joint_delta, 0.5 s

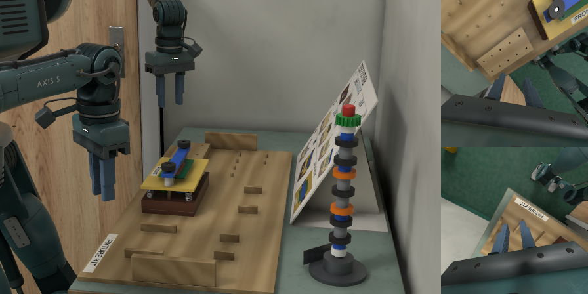R joints 52 64 -64 127 72 -92 15, 345 -248 156, 0 1 -100, -70 71 1, 23. L joints 127 65 -147 127 89 -63 -172, 341 298 171, -1 0 -100, -74 -68 0, 38. Torso joints 448. Base. Camera 669 -1205 557, -13 94 -31, 99 14 1

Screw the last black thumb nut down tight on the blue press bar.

done
